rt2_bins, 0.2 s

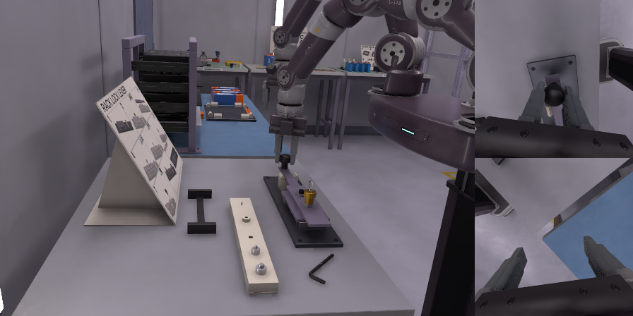R 305 -441 169, -1 1 -100, 88 -47 -1, 94. L 339 -196 77, 0 0 -100, -94 35 0, 30. Base. Camera 603 834 419, -12 -94 -31, -99 11 5

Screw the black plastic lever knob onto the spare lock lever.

0 128 128 128 128 128 128 0 128 128 127 128 128 128 255 128 128 128
